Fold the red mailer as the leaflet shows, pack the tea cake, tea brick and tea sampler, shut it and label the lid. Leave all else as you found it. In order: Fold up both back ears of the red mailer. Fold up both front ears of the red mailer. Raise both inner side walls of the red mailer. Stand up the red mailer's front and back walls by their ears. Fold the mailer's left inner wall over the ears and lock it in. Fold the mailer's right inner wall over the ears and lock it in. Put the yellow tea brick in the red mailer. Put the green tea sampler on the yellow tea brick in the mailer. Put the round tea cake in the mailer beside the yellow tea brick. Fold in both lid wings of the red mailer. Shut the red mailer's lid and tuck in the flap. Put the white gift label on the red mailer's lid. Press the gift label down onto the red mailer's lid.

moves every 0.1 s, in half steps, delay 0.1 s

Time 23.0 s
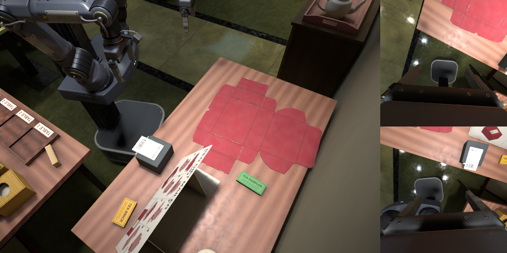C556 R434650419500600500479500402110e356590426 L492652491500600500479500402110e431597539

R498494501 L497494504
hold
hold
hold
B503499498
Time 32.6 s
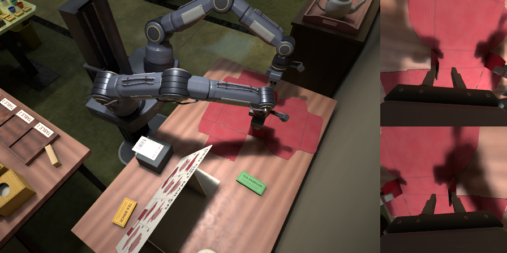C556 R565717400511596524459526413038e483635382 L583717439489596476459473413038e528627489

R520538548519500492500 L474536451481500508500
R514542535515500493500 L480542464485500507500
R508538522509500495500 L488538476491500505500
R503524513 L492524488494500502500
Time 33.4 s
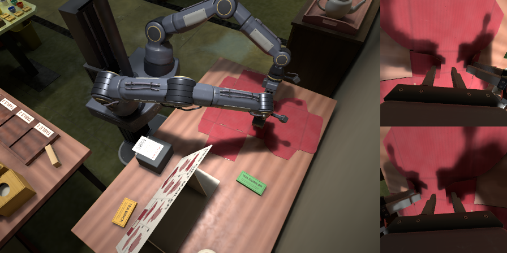C556 R569723408516593534460537416038e486643382 L579723431484593466460463416038e530633488

R463444432479500510500 L531446573521500490500
R463462426479500510500 L533462575522500492500
R457472432479500510500 L526470573521500490500
R432484466485500507500 L481484569515500493500
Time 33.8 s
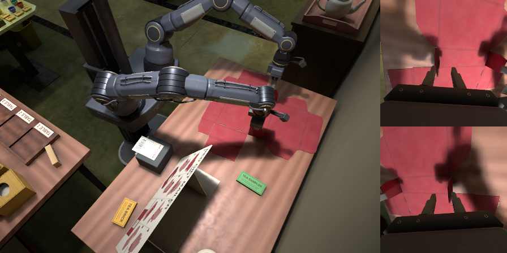C556 R563713396510597521458524412038e481632381 L585713444490597478459476412038e527625490

R403494504491500505500e446430480 L437494570509500495500
R388498520494500502500 L411496571506500498500
R390500523496500501500 L410498570506500498500
R389506524495500504500 L412506570506500498500
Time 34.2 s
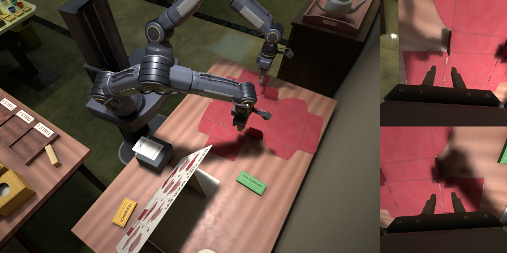C556 R542712394507599513458515411038e471618378 L573712461494599487458485410038e519613498

R393514523495500504500 L415516567504500499500
R396530521495500504500 L419530565504500499500
R398542519495500504500 L419542562504500499500
R399550521 L420550563507500499500
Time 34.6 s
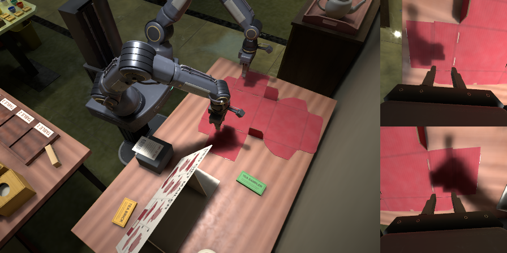C556 R519717398505599509457510410038e460607379 L555717475496599490458489410038e509603506

R411548519497500503500 L430546557
R442532513 L453530535
hold
R497500500 L497500500
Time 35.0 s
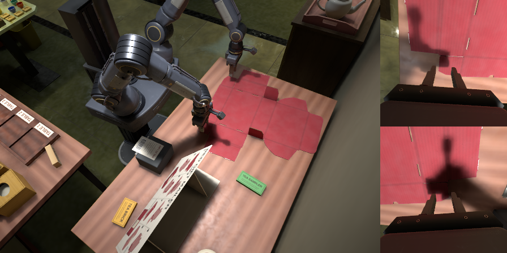C556 R504725402504600507457508410038e457604381 L543725485496600492458491410038e507601510

hold
R497504500 L498504501
R498528501 L497528500502500499500
R500552503 L499552498
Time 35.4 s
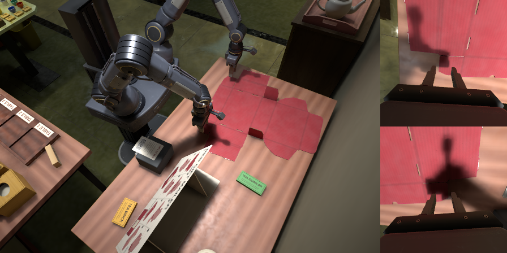C556 R504726402503600507457508410038e458604381 L544726485496600492458492410038e507601510

R501548504 L499548496
R501526504 L496526495
R502510511 L491510489
R506502516 L488502484
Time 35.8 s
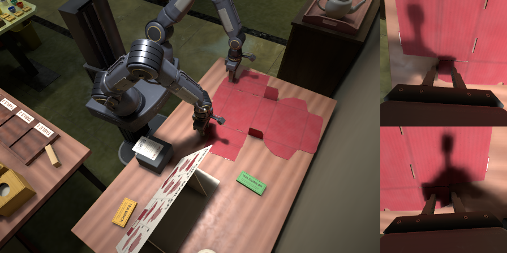C556 R505734402503600507457508410038e464609383 L544734484497600493458493410039e513606507

R506494519 L487494482
R503484513 L490484485
R506464516 L490464482
R507454518 L489456481
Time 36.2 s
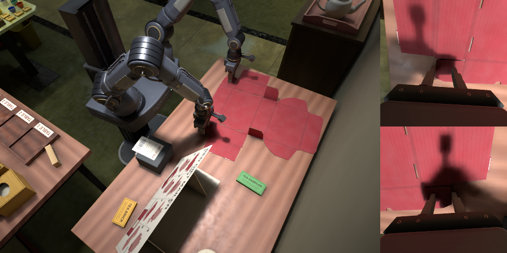C556 R505732404502600506457506410040e465608385 L543732482497600494458494410040e512605505

R500476503506498495500 L496478495493502504500
R491510484512498492500 L505512515487500506500
R492530481513500494500 L507530518487500506500
R495530494510500497500 L501530507490500503500
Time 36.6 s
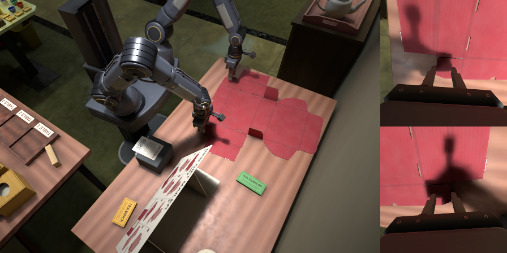C556 R505729403505599509458510410038e461606382 L543729483495599491458489410038e510604509

R502518509506500498500 L493518492494500502500
R506502516 L490502485
R505484515 L491484484
R503470513e486488499 L493470485
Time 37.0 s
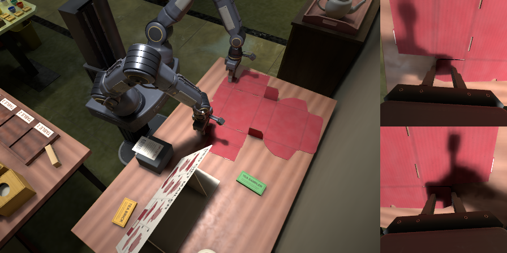C556 R505733404506599514458515411039e462609378 L543733483493599486458485410039e513607511

R507456520 L487456479
R512446529 L484448469
R519444544503500497500 L478446456496500501500
R526454554507500496500 L472454445493500504500
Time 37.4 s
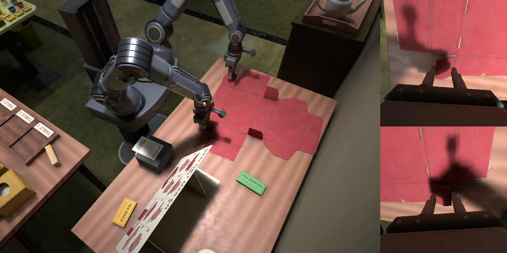C556 R507723408506599513458515411038e458605380 L541723478494599487458485410038e507602511

R527466559510500497500 L470464441491500505500
R528476563513500494500 L469476437487500506500
R528492566516500491500 L469492437482500507500
R528508563519500489500 L468506438481500508500
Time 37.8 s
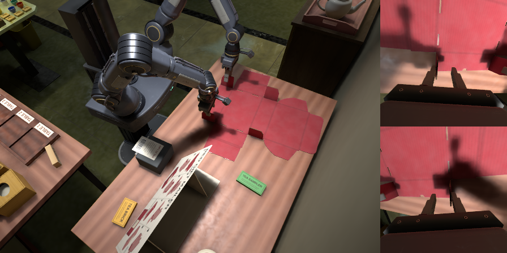C556 R513717421510597521458523412038e458604383 L535717466490597479459477412038e503598510

R525526557521500490500 L470524441479500510500
R522536547519500492500 L474538451481500508500
R516540537515500493500 L480542464484500506500
R510538523509500495500 L488538476490500503500
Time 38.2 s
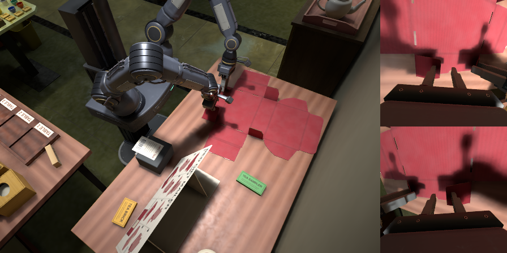C556 R519723432516593534460537416038e465610382 L529723454484593466461463416038e510603510

R503526513 L491524487
R498506501 L497504497
R488470484494500502500 L506468516506500498500
R480438464487500506500 L516438537513500494500
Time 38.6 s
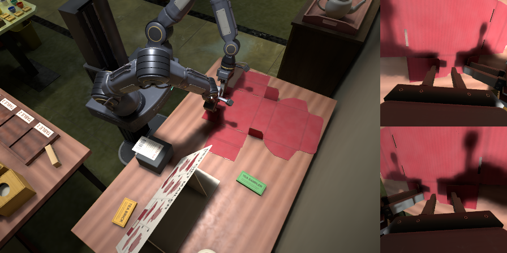C556 R520727434517592536461539417038e469614381 L528727453483592464461460417038e514608509

R470432444482500507500 L523434557518500490500
R464446428479500510500 L530446572521500490500
R463462423478500511500 L535462575523500490500
R467472425479500510500e464478494 L539474572521500490500
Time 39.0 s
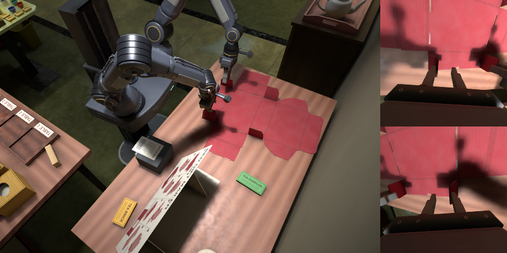C556 R514714421511597523459526413038e458604382 L534714465489597476459474413038e503598511

R489486414485500507500 L558486561515500493500
R512496400491500505500 L583494553510500497500
R523504395493500504500 L594504545509500498500
R523510398494500502500 L593510544507500496500
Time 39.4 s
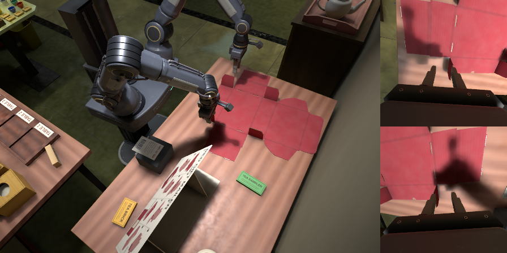C556 R513712402506599514458515411038e452602378 L549712478493599486458485411038e502598512

R522522402494500502500 L590524544506500495500
R521538405494500502500 L586538542505500496500
R521552411493500504500 L581552539506500498500
R517556422494500502500 L571556534505500496500
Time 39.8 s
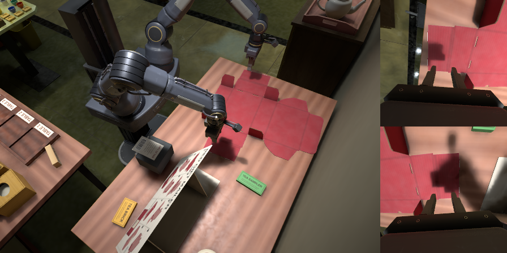C556 R518718381504599510457510410038e455608371 L569718487495599491458489410038e513607511

R511536454 L542536522503500497500
R501512483
L498498501
R497498500497500500500
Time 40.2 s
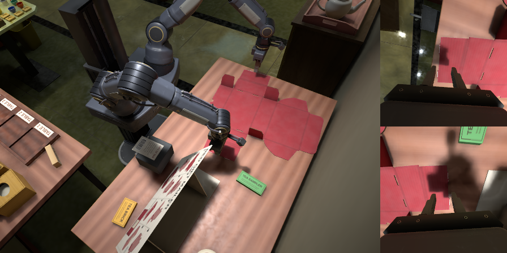C556 R520725372503600508457508410038e459614367 L576725491496600493457492410038e521615510

hold
hold
R497528503 L500526497
R497554505502502499500 L502552496502502499500
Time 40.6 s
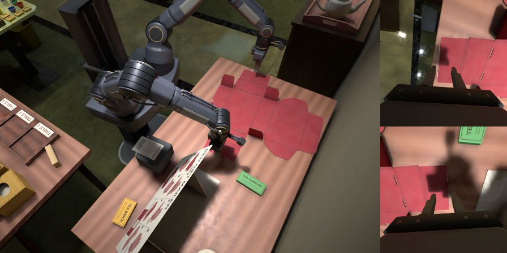C556 R521725372503600507457507410038e459614368 L577725491496600493458492410038e521615510

R500550506 L502550496
R501526504 L498528494
R502508511 L491510489499500498500
R504500517 L487500482
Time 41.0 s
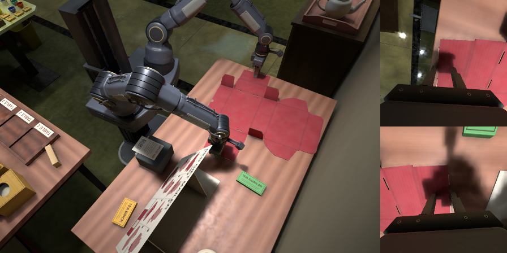C556 R521734373503600507457508410038e464619367 L577734490497600493457493410039e525620509

R506486519 L487486479
R506466516 L490468482
R512446526503500497500 L485448473494500502500
R513442531509500495500 L481442469491500505500
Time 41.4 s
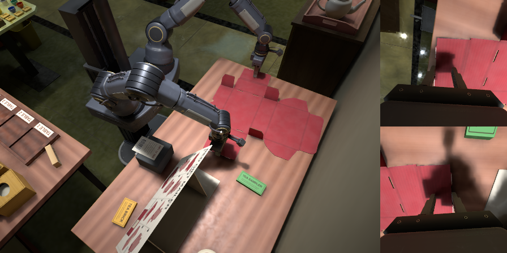C556 R521730375503600506456506410040e464617369 L576730488498600494457494410040e523618507

R500472503513498494500 L496472495488502508500
R482512470515498493500 L513514531485502507500
R481544463 L516544537490500506500
R489552481 L506552519
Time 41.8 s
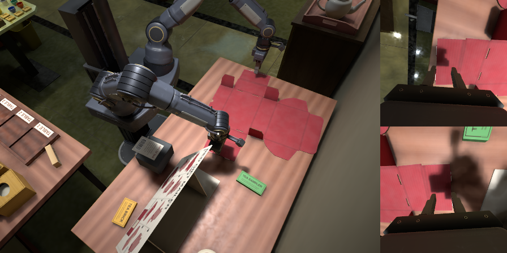C556 R520727373506599513457514411038e459615366 L577727491494599487457485411038e522617511

R502534511502500499500 L492534488
R513504531 L484504469
R517472538 L477472461499500498500
R516450537 L479450463
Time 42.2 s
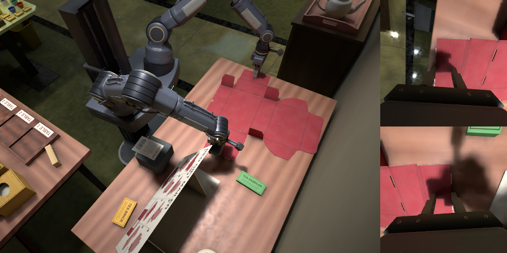C556 R521733375506599513457515411040e461619364 L576732489493599487457485411040e525621512

R524448553e499482520 L472450445
R529464565505498496479 L468468435495502504479
R525490560502498499500 L472492443500502503500
R507500518495502504500 L491498484507500496500
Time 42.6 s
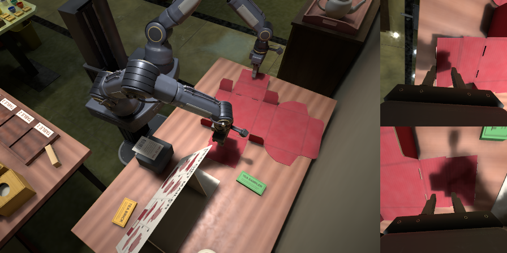C556 R526724384506599512457514411038e462615370 L572724479494599488457486411038e520614508

R498498504496502501500 L493498495
R498496501497500500500
hold
R497500500500500500480 L500498500500500500479
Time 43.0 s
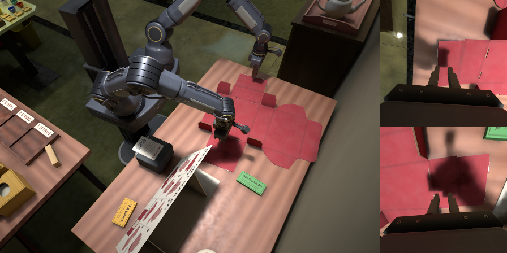C556 R526724385505600509457510410020e464614373 L571724478495599491457489411021e519613505

R497500500
hold
hold
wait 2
R503506492497498503538 L480500467503498497538
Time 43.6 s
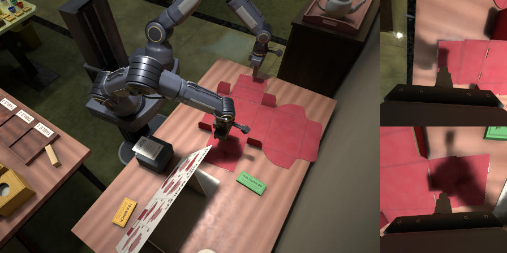C556 R526724385505599509457510410000e464615373 L571724478495599491457490411000e519613505

R508514485494496502500 L464502433507496496500
R507522486493496504500 L457502416509496495500
R503526495490498503500 L458508420509496495500
R504528505490496503500 L464530433507498496500
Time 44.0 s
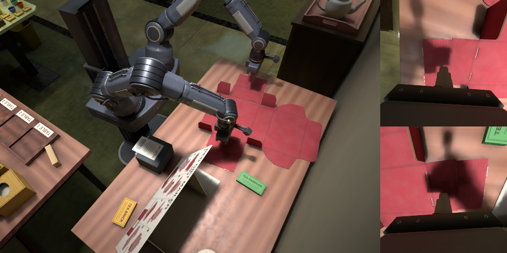C556 R528727383502600506458506409002e467617374 L566724467498600495458494409000e517611497

R502526506493496504500 L472550453507498496500
R501524504496498501500 L485546473
R500520503 L493526492
R500512513 L502512511500500500500
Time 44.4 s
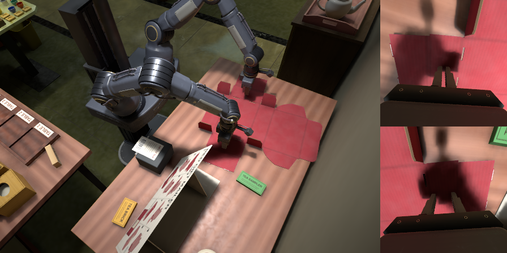C556 R529733383500600500460500408038e471620377 L560733456500600500460500408015e518614485

R504504526500502500500 L508504525
R508504540500504500500 L520504541501502502500
R510504552500504500500 L523504549500504500500
R509504547 L519504544500504500500
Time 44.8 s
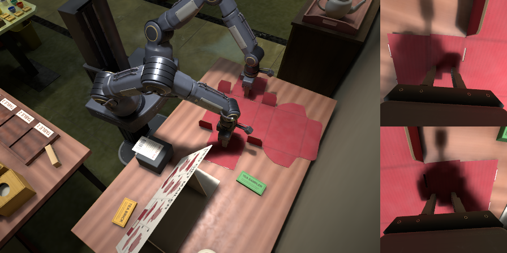C556 R529734388500600500459500409038e473621380 L562734460500600500459500409038e519615487

R507504536500502500500 L514504535
R503504519 L507504520500502500500
R499504508
hold
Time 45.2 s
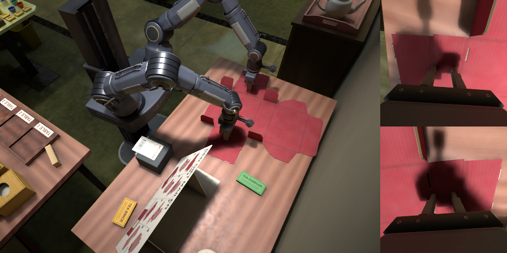C556 R531734395500600500457500410038e475621384 L565734466500600500457500410037e520616491

hold
R501504507 L503504510
R503504513 L506504516
R504504517 L506504519
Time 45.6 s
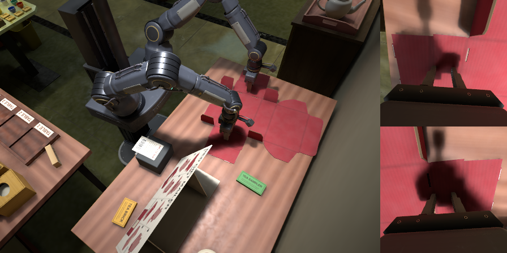C556 R532734396500600500457500410038e476621385 L566734467500600500457500410037e520616492

R503504516500502500500 L506504519
R502504511
R498500501500500500500
R489476478502500499500
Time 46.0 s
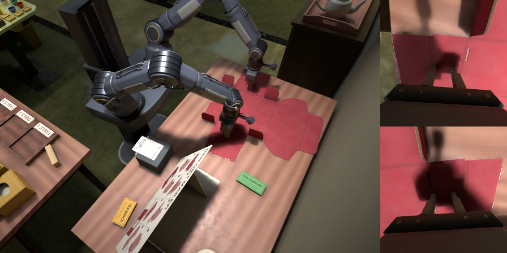C556 R533734398500600500457500410038e477621386 L567734469500600500457500410038e521616493

R478454450506500498500
R467462428507500496500 L497506503
R458488412506500498500 L498508501
R453504406506500498500 L497510500
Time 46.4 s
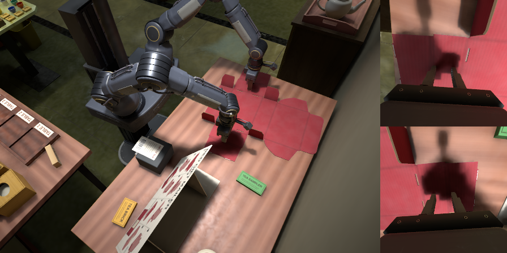C556 R527728387502600504457504410038e470617379 L567734469500600500457500410038e521616493

R456506412506500498500
R472502443
hold
R498498501
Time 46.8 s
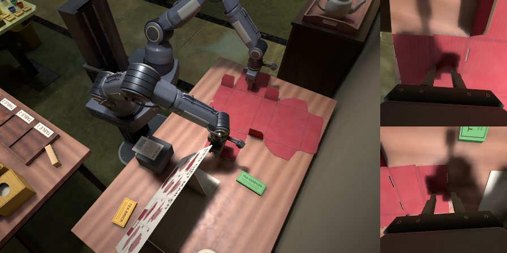C556 R520729372503600507457508410038e461616368 L567734469500600500457500410038e521616493

hold
R500502500
R501516502
R501528504
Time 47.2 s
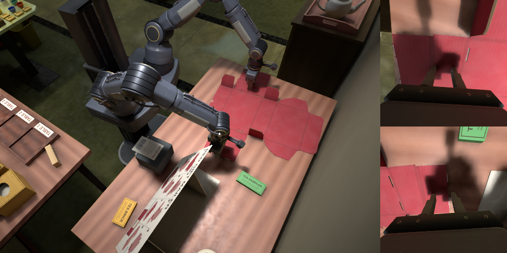C556 R520729372503600507457508410038e461616368 L567734469500600500457500410038e521616493

R501526504
R502518506
R505508512e505510496
R506502516e504506499
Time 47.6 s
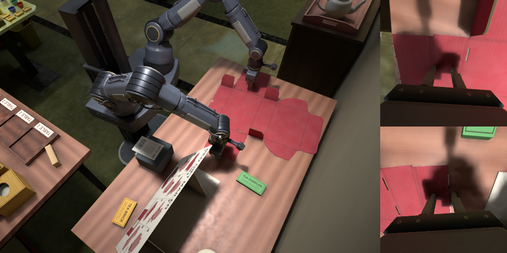C556 R521734373503600507457507410038e464619368 L567734469500600500457500410038e521616493

R505502515e504504502
R502498511e503500503
R501490510
R502480511
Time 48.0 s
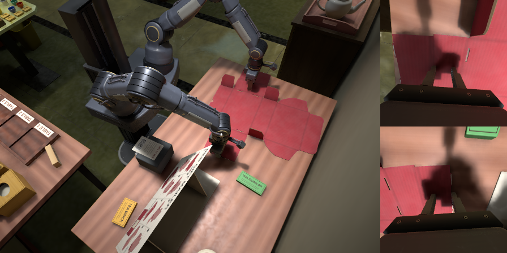C556 R521734374503600506457507410039e465620368 L567734469500600500457500410038e521616493

R505470515
R507464518
R511458525505498496500
R511460525509498495500
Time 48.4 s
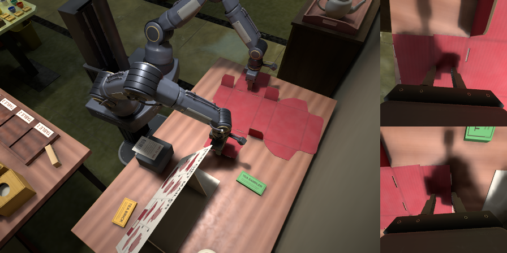C556 R522728375502600506457506410039e463617369 L567734469500600500457500410038e521616493

R497486500512500495500
R482514470512500495500
R482518470
hold
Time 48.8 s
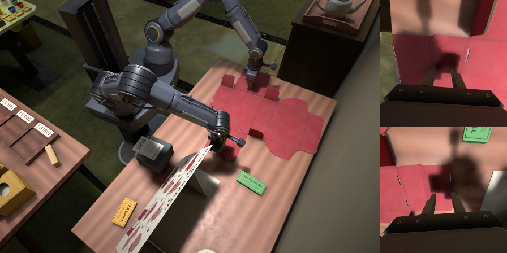C556 R521726374505599512458513410038e459616366 L567734469500600500457500410038e521616493

hold
hold
R500520500502500499500
R501540502503500497500
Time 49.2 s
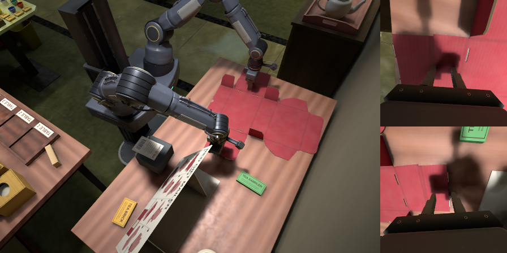C556 R520727372506599513458514410038e458616364 L567734469500600500457500410038e521616493

R501536504
R504516507
R505506512
R507498518
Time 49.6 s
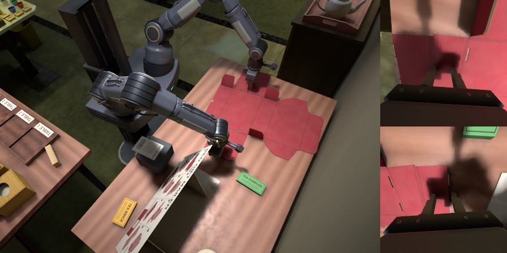C556 R521733373507599514458516411038e461620363 L567734469500600500457500410038e521616493

R507486518
R505472515
R510456523
R515448532
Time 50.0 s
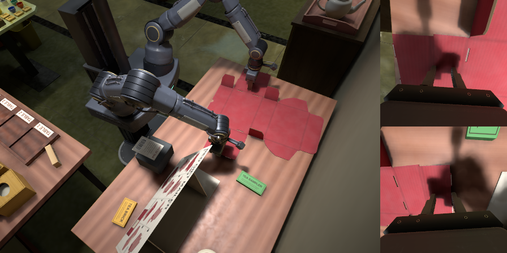C556 R522730375506599513457515411039e461619365 L567734469500600500457500410038e521616493

R519452544
R522464550
R518486545500500500500
R512506532498500501481
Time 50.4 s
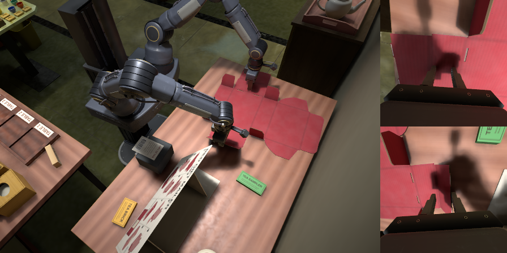C556 R526721382506599513458514411038e460614369 L567734469500600500457500410038e521616493

R505514515497500503500
R501514502494500502500
R499508498
hold
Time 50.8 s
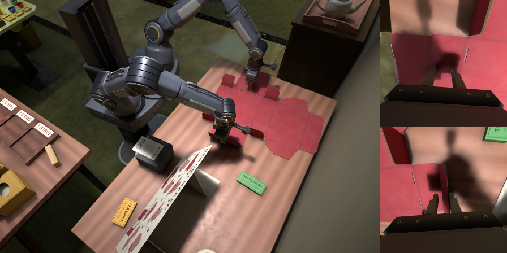C556 R527724384504599509457510410020e464615373 L567734469500600500457500410038e521616493

hold
R500500503500500500480
hold
hold
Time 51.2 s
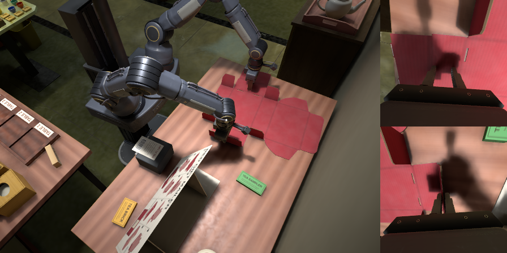C556 R527724385505599510458511410003e464615373 L567734469500600500457500410038e521616493

hold
hold
hold
L506476519494500502500
